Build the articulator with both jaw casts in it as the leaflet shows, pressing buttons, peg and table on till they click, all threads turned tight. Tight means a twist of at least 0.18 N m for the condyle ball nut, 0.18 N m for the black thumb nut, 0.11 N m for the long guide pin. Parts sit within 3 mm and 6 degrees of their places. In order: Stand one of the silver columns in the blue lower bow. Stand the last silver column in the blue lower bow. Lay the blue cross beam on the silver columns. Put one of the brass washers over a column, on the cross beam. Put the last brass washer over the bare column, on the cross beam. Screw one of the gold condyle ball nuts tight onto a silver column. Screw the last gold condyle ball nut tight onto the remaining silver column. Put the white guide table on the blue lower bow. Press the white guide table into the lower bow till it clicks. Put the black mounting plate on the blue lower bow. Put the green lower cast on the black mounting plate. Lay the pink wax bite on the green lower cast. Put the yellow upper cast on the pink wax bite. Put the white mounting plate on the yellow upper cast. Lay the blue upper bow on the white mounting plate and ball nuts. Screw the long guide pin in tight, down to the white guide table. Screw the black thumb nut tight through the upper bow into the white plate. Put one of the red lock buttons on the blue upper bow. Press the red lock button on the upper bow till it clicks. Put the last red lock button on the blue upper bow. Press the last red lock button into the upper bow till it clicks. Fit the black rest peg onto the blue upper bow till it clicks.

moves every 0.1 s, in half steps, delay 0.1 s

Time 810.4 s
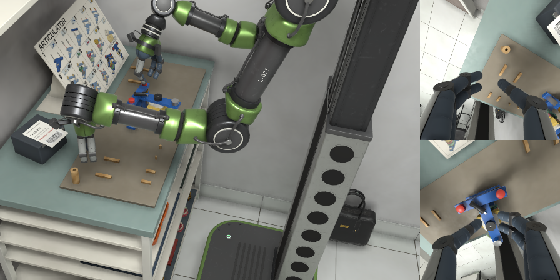C544 R470732563500600501556500583027t500478646i512522647m488522647e565693570 L438735477500600500481500598027t500523646i512479647m488479646e527690461

hold
R495504497500484500500i500499500
R489510494500464500500
R478520490502434500500
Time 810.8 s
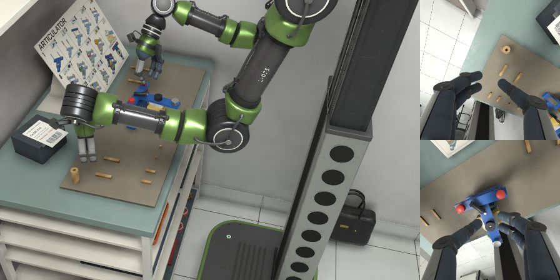C544 R470732562500600500552500585027t500478646i512521647m488522647e564693570 L438735477500600500481500598027t500523646i512479647m488479646e527690461

R473526487502410500500
R470528484500400498500
R470526484498404498500
R475518487498422498500
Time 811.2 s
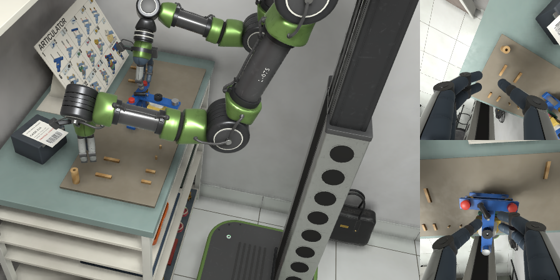C544 R465737561500600501509499600026t500478646i512521647m488522647e554691571 L438735477500600500481500598027t500523646i512479647m488479646e527690461

R481512490498444500500
R490504492500466500500
hold
R500500498
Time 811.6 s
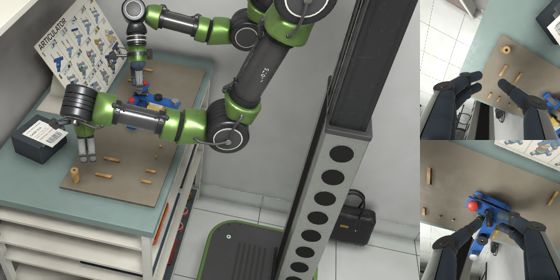C544 R462739559500600500479500598026t500478646i512521647m488522647e545689571 L438735477500600500481500598027t500523646i512479647m488479646e527690461

hold
hold
hold
hold
R500506500
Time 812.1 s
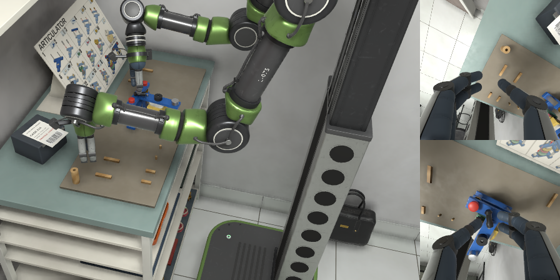C544 R462739559500600500477500597026t500478646i512521647m488522647e544688571 L438735477500600500481500598027t500523646i512479647m488479646e527690461

R500514500498502502500
R498522500
R500524500
R500522500
